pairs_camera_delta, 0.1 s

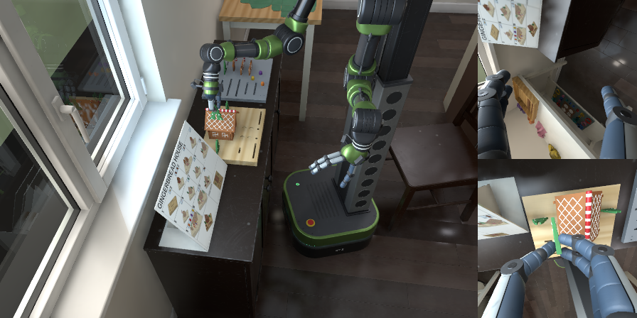R -97 -212 1648, 7 57 82, 18 -82 55, 2, tips 0 -9 145, 12 10 146, -12 10 146. L 302 58 1338, -61 66 45, 78 38 51, 126, tips 0 75 145, 12 -74 147, -12 -74 147. Base. Camera 2161, -5 -65 -76

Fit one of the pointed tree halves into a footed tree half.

R: position x=-2 y=+60 z=+13 rotation rx=-0.4 ry=-1.2 rz=-1.2 grip=-2 thumb thumb_x=+0 thumb_y=+8 thumb_z=-4 index index_x=+0 index_y=-5 index_z=-2 middle middle_x=+0 middle_y=-6 middle_z=-2 | L: position x=+0 y=+0 z=+0 rotation rx=+0.0 ry=+0.0 rz=+0.1 thumb thumb_x=+0 thumb_y=+0 thumb_z=+0 | base forward=+0 left=+0 turn_left=+0.0
